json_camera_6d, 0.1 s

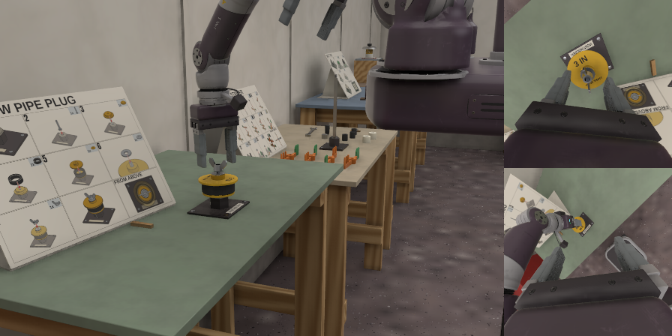R 112 -300 1149, -40 84 36, 82 16 54, 94. L -78 -20 1203, 4 97 24, -87 15 -47, 61. Base. Camera 395, -1 -97 -25
{"right": {"position": [0.112, -0.300, 1.149], "rotation": [-0.402, -0.512, 0.759, 0.823, 0.160, 0.545], "gripper": 0.094}, "left": {"position": [-0.078, -0.020, 1.203], "rotation": [0.493, 0.192, -0.848, -0.869, 0.150, -0.471], "gripper": 0.061}, "base": [0.000, 0.000, 0.000]}

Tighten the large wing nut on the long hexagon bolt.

{"right": {"position": [0.111, -0.299, 1.149], "rotation": [-0.402, -0.513, 0.758, 0.823, 0.159, 0.545], "gripper": 0.094}, "left": {"position": [-0.078, -0.020, 1.203], "rotation": [0.838, 0.105, -0.536, -0.545, 0.222, -0.809], "gripper": 0.061}, "base": [0.000, 0.000, 0.000]}
